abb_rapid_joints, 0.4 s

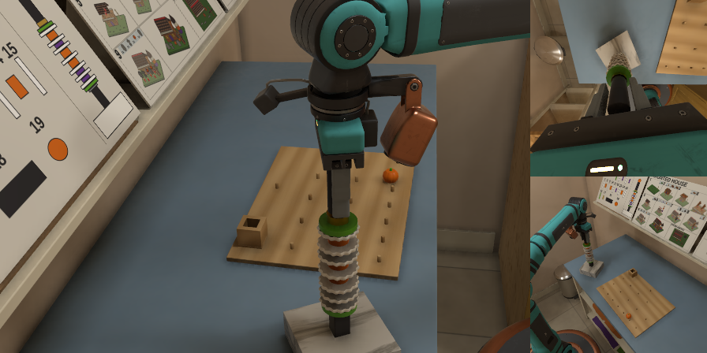R joints -33 -5 91 0 94 -161, 517 298 1095, 0 1 -100, 24 -97 0, 38. Camera 423 1002 1564, 22 -83 -52, -97 -22 -7
MoveAbsJ [-33.1,-4.6,90.5,0.2,93.7,-160.8], vmax, fine, tool0;
g_MoveTo 38.1;

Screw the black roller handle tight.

MoveAbsJ [-33.1,-4.5,90.5,0.2,93.7,-164.8], vmax, fine, tool0;
g_MoveTo 0.1;
